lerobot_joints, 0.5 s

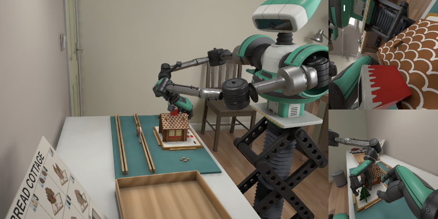R joints 58 72 -65 91 147 -56 -44, 470 -227 967, -25 64 -72, 73 62 29, 15, tips 15 25 125, 15 68 126, 7 44 74, -10 40 66, -21 39 60. L joints 77 -2 -83 53 116 -91 -140, 418 -142 891, -3 -48 -87, 100 -5 -1, 27, tips 15 -18 124, 15 -75 126, 7 -44 74, -10 -40 66, -21 -39 59. Torso joints 274. Base. Camera 788 1154 1387, -20 -93 -32, -98 20 5
{"right_j1.pos": 57.6, "right_j2.pos": 72.0, "right_j3.pos": -64.6, "right_j4.pos": 90.8, "right_j5.pos": 147.3, "right_j6.pos": -56.2, "right_j7.pos": -43.8, "right_grip.pos": 16, "right_thumb_x.pos": 15.2, "right_thumb_y.pos": 25.4, "right_thumb_z.pos": 124.6, "right_index_x.pos": 15.3, "right_index_y.pos": 68.1, "right_index_z.pos": 125.8, "right_middle_x.pos": 6.6, "right_middle_y.pos": 43.6, "right_middle_z.pos": 73.9, "right_ring_x.pos": -9.7, "right_ring_y.pos": 40.3, "right_ring_z.pos": 65.7, "right_little_x.pos": -21.4, "right_little_y.pos": 39.5, "right_little_z.pos": 59.6, "left_j1.pos": 76.9, "left_j2.pos": -1.8, "left_j3.pos": -82.6, "left_j4.pos": 52.9, "left_j5.pos": 116.2, "left_j6.pos": -90.8, "left_j7.pos": -140.0, "left_grip.pos": 28, "left_thumb_x.pos": 15.0, "left_thumb_y.pos": -17.7, "left_thumb_z.pos": 124.2, "left_index_x.pos": 14.7, "left_index_y.pos": -75.1, "left_index_z.pos": 125.6, "left_middle_x.pos": 6.6, "left_middle_y.pos": -43.9, "left_middle_z.pos": 74.4, "left_ring_x.pos": -9.9, "left_ring_y.pos": -40.4, "left_ring_z.pos": 65.6, "left_little_x.pos": -21.1, "left_little_y.pos": -38.9, "left_little_z.pos": 59.3, "t1.pos": 274.4, "forward.pos": 0.0, "left.pos": 0.0, "turn_left.pos": 0.0}

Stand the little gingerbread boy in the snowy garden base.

{"right_j1.pos": 64.9, "right_j2.pos": 73.9, "right_j3.pos": -70.4, "right_j4.pos": 100.2, "right_j5.pos": 126.7, "right_j6.pos": -42.7, "right_j7.pos": -13.8, "right_grip.pos": 22, "right_thumb_x.pos": 15.5, "right_thumb_y.pos": 21.4, "right_thumb_z.pos": 124.5, "right_index_x.pos": 15.2, "right_index_y.pos": 71.4, "right_index_z.pos": 125.9, "right_middle_x.pos": 6.4, "right_middle_y.pos": 43.5, "right_middle_z.pos": 73.1, "right_ring_x.pos": -9.8, "right_ring_y.pos": 40.3, "right_ring_z.pos": 65.7, "right_little_x.pos": -21.4, "right_little_y.pos": 39.5, "right_little_z.pos": 59.1, "left_j1.pos": 80.9, "left_j2.pos": 6.0, "left_j3.pos": -79.0, "left_j4.pos": 63.1, "left_j5.pos": 121.7, "left_j6.pos": -92.1, "left_j7.pos": -130.4, "left_grip.pos": 27, "left_thumb_x.pos": 15.0, "left_thumb_y.pos": -18.7, "left_thumb_z.pos": 124.2, "left_index_x.pos": 14.6, "left_index_y.pos": -74.9, "left_index_z.pos": 125.6, "left_middle_x.pos": 5.8, "left_middle_y.pos": -44.0, "left_middle_z.pos": 74.4, "left_ring_x.pos": -10.0, "left_ring_y.pos": -40.3, "left_ring_z.pos": 65.9, "left_little_x.pos": -21.0, "left_little_y.pos": -39.5, "left_little_z.pos": 58.6, "t1.pos": 273.1, "forward.pos": 0.0, "left.pos": -0.1, "turn_left.pos": 0.0}
